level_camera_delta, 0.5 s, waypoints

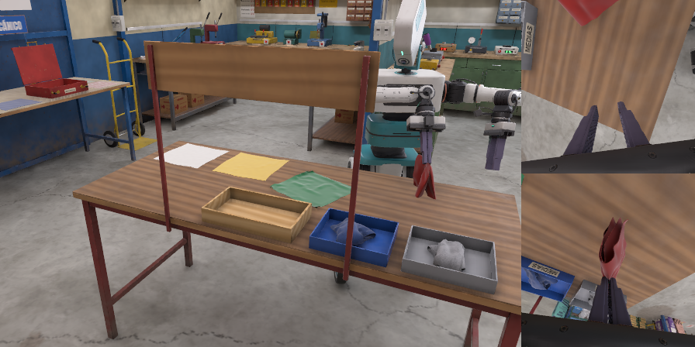R 612 546 1411, -5 83 -56, 100 1 -7, 3. L 875 581 1435, -14 94 -32, 4 32 95, 38. Base. Camera 1523, 0 39 92, 100 0 0

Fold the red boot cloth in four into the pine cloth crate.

R425486488502505506497 L500500500500500500500 B500500500
